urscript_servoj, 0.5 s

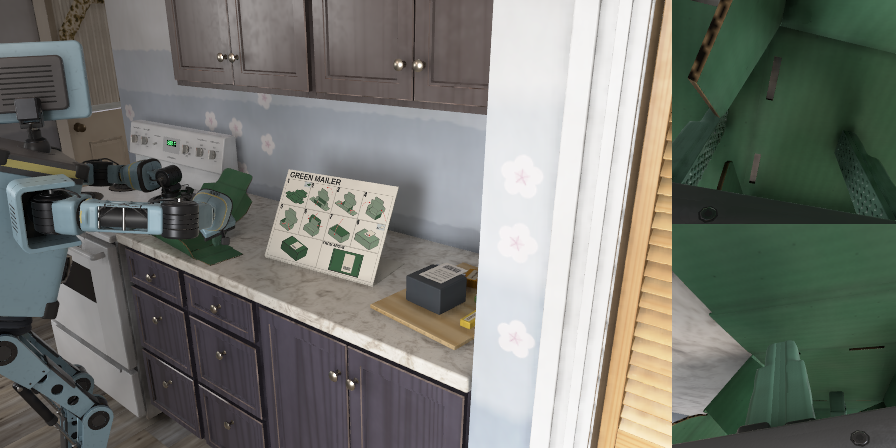R joints 108 47 -99 96 -74 45 -51, 549 -142 33, 17 58 -79, -98 4 -18, 0. L joints 97 26 -80 92 -104 93 -112, 514 105 15, 1 0 -100, 6 -100 0, 80. Torso joints 446. Base. Camera -257 -1856 765, 57 74 -35, 78 -62 -3
servoj([1.8806, 0.8144, -1.7320, 1.6777, -1.2933, 0.7828, -0.8919]) # right
rq_move(255) # right
servoj([1.6907, 0.4505, -1.3986, 1.5999, -1.8120, 1.6243, -1.9625]) # left
rq_move(70) # left
set_torso([0.446])
set_base([0.000, 0.000, 0.0000])

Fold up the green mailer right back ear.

servoj([1.9625, 0.9990, -1.7970, 1.9733, -1.3311, 1.0103, -0.7983]) # right
servoj([1.6661, 0.4544, -1.4065, 1.5890, -1.8219, 1.5935, -1.9754]) # left
set_base([0.000, 0.000, -0.0001])
